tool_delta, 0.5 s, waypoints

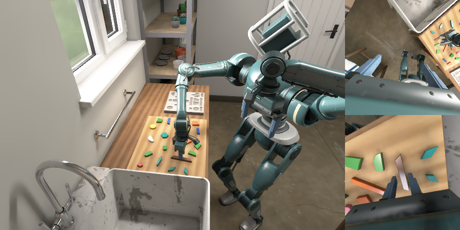R 29 837 799, 1 100 0, -29 1 -96, 30. L 271 436 551, 0 100 0, -44 0 90, 110. Base. Camera 887, -2 58 81, 100 3 0

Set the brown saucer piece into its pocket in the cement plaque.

R500500520500500500500 L500500500 B501500500
